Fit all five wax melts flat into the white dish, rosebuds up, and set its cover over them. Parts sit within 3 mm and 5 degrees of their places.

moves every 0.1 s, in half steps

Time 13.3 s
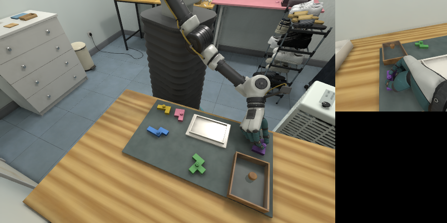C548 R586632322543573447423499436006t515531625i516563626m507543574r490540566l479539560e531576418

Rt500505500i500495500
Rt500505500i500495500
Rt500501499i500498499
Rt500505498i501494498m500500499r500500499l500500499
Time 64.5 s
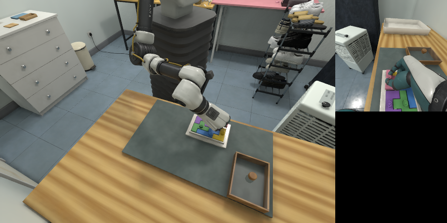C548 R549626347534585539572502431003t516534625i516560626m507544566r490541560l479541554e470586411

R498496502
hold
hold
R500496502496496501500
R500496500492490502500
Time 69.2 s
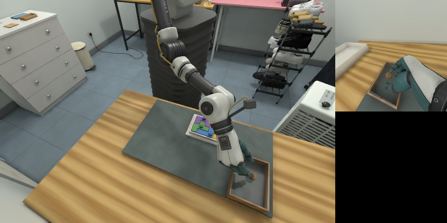C548 R560621295568569474464500407019t515523625i515571626m506544574r490540566l478539559e502581404

R512496473497526495500
R506496489
hold
hold
hold
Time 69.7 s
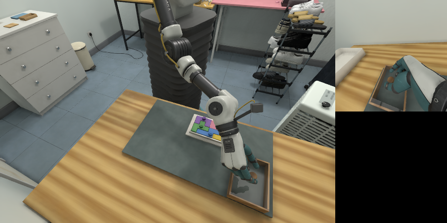C548 R562620292567567468457500410019t515523625i515571626m506544574r490540566l478539559e507578402

hold
hold
R499496504
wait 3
R500508502498500498500
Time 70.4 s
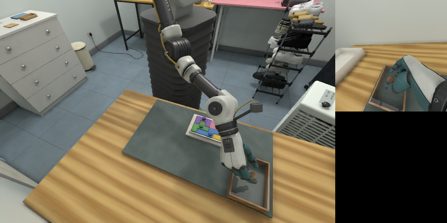C548 R561621292567568468457500410019t515523625i515571626m506544574r490540566l478539559e507579403

R500520502
R500526502500500498500
R500520502
R498514502
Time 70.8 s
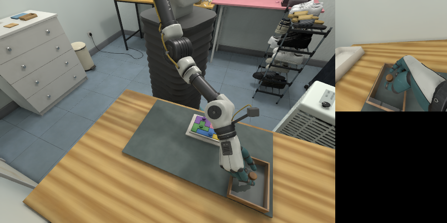C548 R561625292567567468457500410019t515523625i515571626m506544574r490540566l478539559e508578402

R499506504
R501500504
hold
R500496502
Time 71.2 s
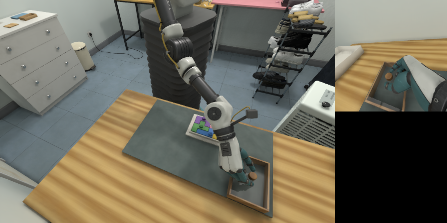C548 R561627292567567468457500410019t515523625i515571626m506544574r490540566l478539559e508577401

Rt500508500i500493500
hold
Ri500493499
Rt500504499i501493499
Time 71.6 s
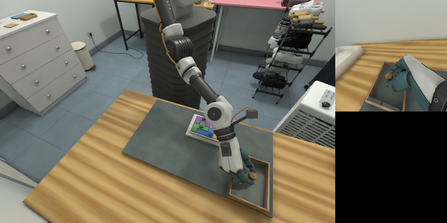C548 R561627292567567468457500410010t515529625i515566626m506544574r490540566l478539559e508577401

Rt500504499i500495499
Rt500508497i501492498m500500498r500500499l501500499
Rt501513496i502488496m500500497r500500497l501500497
Rt501513496m500500497
Rm500500497r500500497
R501490504m500500497r500500497l501500498
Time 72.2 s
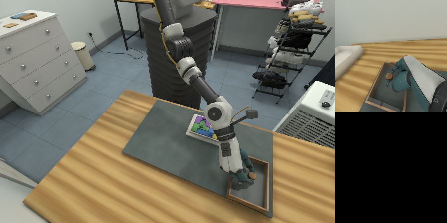C548 R561627292567567468457500410008t515531624i516564625m506544571r490540563l479539556e508577401

R501482504m500500497l501501498
R500466502i501488497m500500497r500500497l500500498
R498454502m500500497r500500497l500500498
R498452502
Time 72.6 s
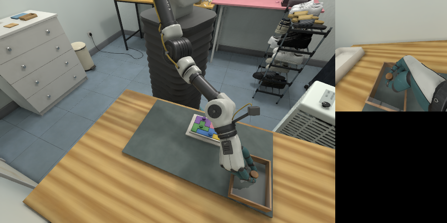C548 R561622292567567468457500410008t515531624i515564626m506544567r490540559l479540554e507578402

R499462504m500500497r500501498l500501498
R501476504
hold
Rt502512497m500501498r499501499l500501499
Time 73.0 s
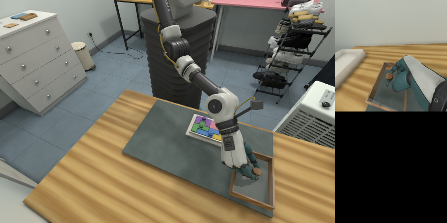C548 R561618292567567468457500410008t515531624i515564626m507544564r491541558l479541552e506579403

hold
hold
R496494509500494500500r500501499
R492490518500486500500
